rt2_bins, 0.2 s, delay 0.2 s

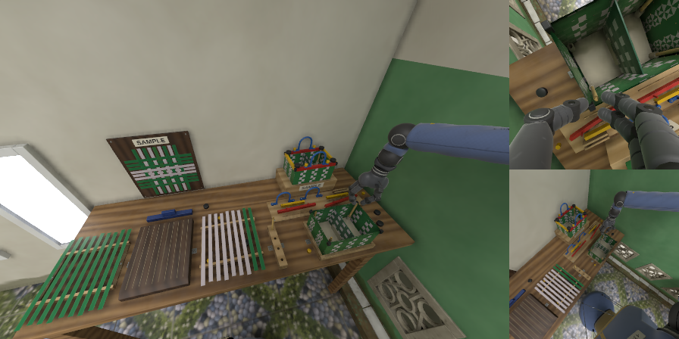R 698 -497 167, -3 9 -100, 28 96 7, 18, tips 0 -21 176, 15 21 178, -15 17 177. Base. Camera 141 -6 825, 76 3 -65, 4 -100 -1

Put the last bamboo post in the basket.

0 128 129 132 128 128 128 222 128 128 128 128 128 128 128 128 128 128 128 128
